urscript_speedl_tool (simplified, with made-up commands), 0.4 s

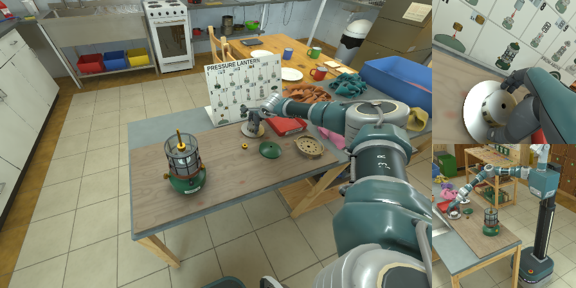R 185 577 639, 0 100 1, -9 -1 100, 72, tips 15 3 124, 24 90 125, 6 89 125, -10 40 62, -21 39 56. Base. Head -20 48. Camera 622, 0 74 67, 100 0 0

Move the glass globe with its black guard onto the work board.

speedl(in_tool([0.048, -0.049, -0.134, -0.06, 0.00, 0.01]), a=5)
rq_move(132)
set_thumb([0.000, 0.032, 0.000])
set_index([0.000, -0.037, 0.000])
set_middle([0.000, -0.034, 0.000])
set_ring([0.000, 0.002, 0.005])
set_little([-0.001, 0.000, 0.005])
set_base([0.000, 0.000, 0.000])
set_head([0.00, 0.00])
